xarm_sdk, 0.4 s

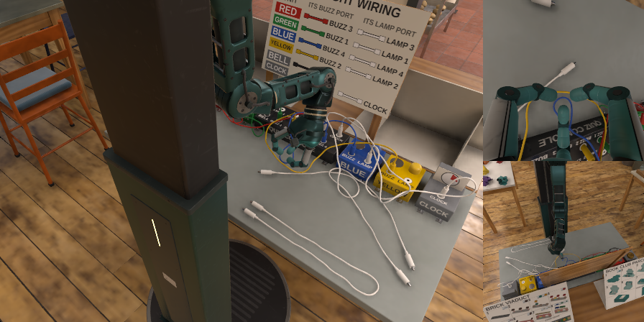R 258 -62 60, -22 38 -90, 49 84 24, 23, tips 0 -20 136, 17 10 136, -17 10 136. Base. Camera -417 -411 781, 57 43 -70, 60 -80 1
arm.set_servo_cartesian([258.0, -62.3, 60.3, 165.3, -21.6, 155.4])
arm.set_gripper_position(133)
arm.move_thumb(0.0, -19.8, 136.4)
arm.move_index(17.4, 10.0, 136.5)
arm.move_middle(-17.2, 9.9, 136.2)
base.move(0.0, 0.0, 0.0)

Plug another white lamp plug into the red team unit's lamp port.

arm.set_servo_cartesian([243.0, -67.6, 51.4, 161.6, -28.5, 156.2])
arm.set_gripper_position(132)
arm.move_thumb(0.0, -20.7, 136.0)
arm.move_index(17.7, 9.8, 136.0)
arm.move_middle(-17.0, 10.0, 136.3)
base.move(0.1, 0.0, 0.0)
